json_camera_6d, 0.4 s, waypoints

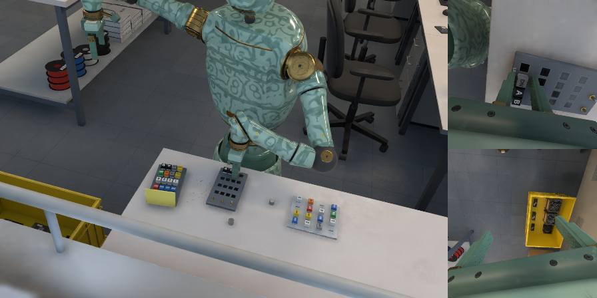R -468 -375 1571, -7 76 65, 1 65 -76, 110. L 44 81 1524, -6 77 64, -28 60 -75, 27. Base. Camera 1817, 7 -76 -65
{"right": {"position": [-0.468, -0.375, 1.571], "rotation": [0.998, 0.045, 0.050, 0.009, 0.649, -0.761], "gripper": 0.110}, "left": {"position": [0.044, 0.081, 1.524], "rotation": [0.959, 0.222, -0.174, -0.276, 0.603, -0.749], "gripper": 0.027}, "base": [0.000, 0.000, 0.000]}

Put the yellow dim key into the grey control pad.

{"right": {"position": [-0.468, -0.376, 1.571], "rotation": [0.998, 0.046, 0.050, 0.009, 0.648, -0.761], "gripper": 0.110}, "left": {"position": [0.044, 0.078, 1.522], "rotation": [0.959, 0.223, -0.174, -0.276, 0.598, -0.753], "gripper": 0.027}, "base": [0.000, 0.000, 0.000]}
